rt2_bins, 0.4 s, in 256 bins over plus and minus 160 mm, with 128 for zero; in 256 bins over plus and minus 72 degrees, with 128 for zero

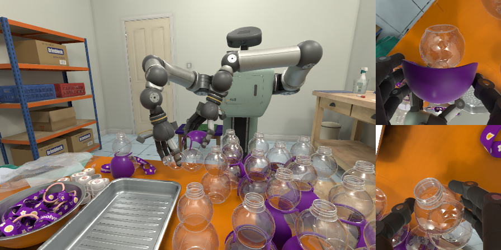R 616 -268 769, -1 29 -96, -74 -65 -18, 58, tips 0 -39 145, 23 22 146, 0 37 146, -23 38 147. L 543 -195 833, 21 -39 -90, 75 65 -11, 90, tips 0 55 145, 23 -53 147, 0 -54 147, -23 -43 147. Camera 1229 -74 1061, -95 -21 -25, -21 98 -2

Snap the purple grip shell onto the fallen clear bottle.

0 128 128 126 128 128 128 169 128 139 122 128 122 126 128 121 126 128 122 126 134 121 100 126 130 133 103 128 113 122 128 137 127 128 138 127 128 136 126
